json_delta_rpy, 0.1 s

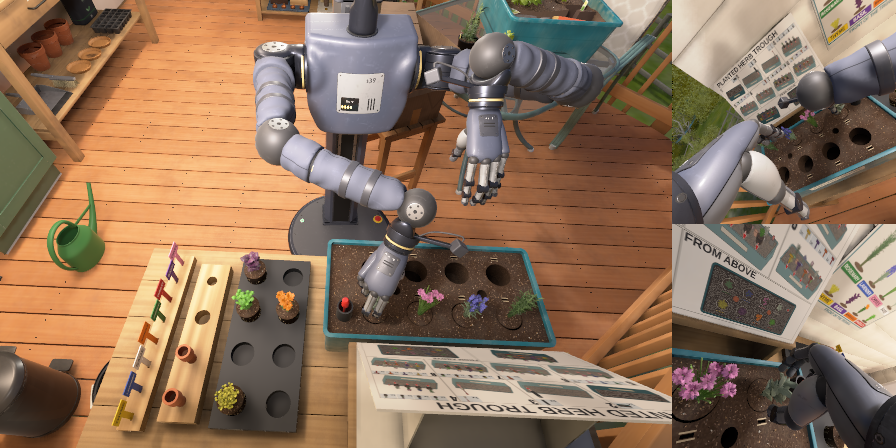R 660 8 1004, 0 -4 -100, 83 -56 2, 51, tips 15 14 124, 24 79 125, 6 80 125, -10 40 60, -22 39 55. L 485 169 1191, 0 0 -100, -100 0 0, 96, tips 15 12 123, 21 -106 124, 4 -106 125, -13 -107 122, -28 -104 102. Base. Camera 949 -127 1699, -57 6 -82, 5 100 4

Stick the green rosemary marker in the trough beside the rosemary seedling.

{"right": {"position": {"x": 0.0, "y": 0.0, "z": 1.5}, "grip": 0.54}}
